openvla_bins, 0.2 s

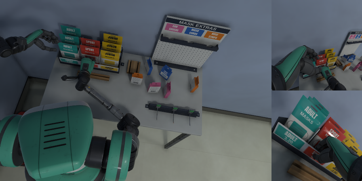R -298 -165 1335, -4 -13 99, 12 -98 -13, 5, tips 15 37 125, 21 58 126, 4 56 125, -13 57 122, -27 59 109. L -374 -210 1008, 61 30 73, -15 95 -26, 26, tips 15 -26 125, 21 -67 125, 4 -67 125, -13 -68 122, -28 -70 109. Base. Camera 2043, 13 -40 -91

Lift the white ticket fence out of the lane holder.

128 128 129 128 128 128 0 128 130 128 128 125 128 128 125 128 128 124 128 128 124 128 128 128 128 128 128 128 68 128 128 128 128 128 128 128 128 128 128 128 128 128 128 128 128 128 128
